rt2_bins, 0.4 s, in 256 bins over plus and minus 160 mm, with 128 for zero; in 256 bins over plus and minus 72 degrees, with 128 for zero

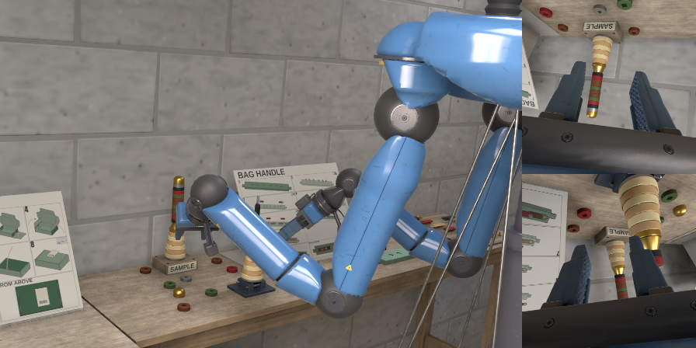R 522 11 146, 62 36 -70, -50 87 0, 43. L 551 300 189, 68 -39 -62, 50 87 0, 49. Base. Camera -514 1198 622, 68 -71 -20, -71 -70 8

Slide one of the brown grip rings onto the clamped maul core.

0 108 59 102 127 130 128 131 128 128 128 128 128 128 123 128 128 128
